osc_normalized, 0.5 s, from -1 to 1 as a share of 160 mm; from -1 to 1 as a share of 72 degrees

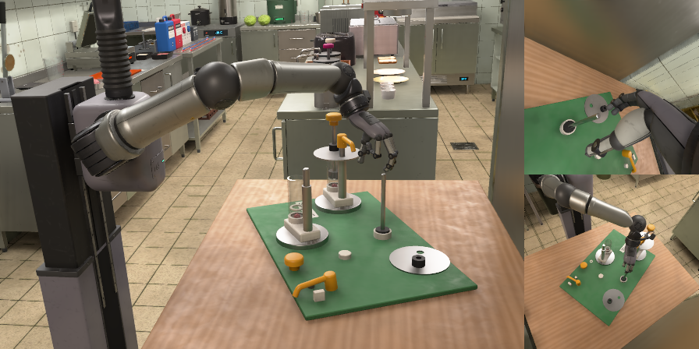R 631 -22 184, -1 0 -100, 76 -65 0, 61, tips 12 -4 105, 20 69 105, 5 70 105, -8 34 55. Base. Camera 598 -1201 583, -17 93 -34, 98 17 -5

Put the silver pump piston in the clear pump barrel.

[0.042, 0.000, -0.004, 0.000, 0.000, 0.000, -0.10, 0.001, 0.072, -0.001, 0.000, -0.014, 0.000, 0.003, -0.025, 0.000, 0.000, 0.000, 0.000, 0.000, 0.000, 0.000]
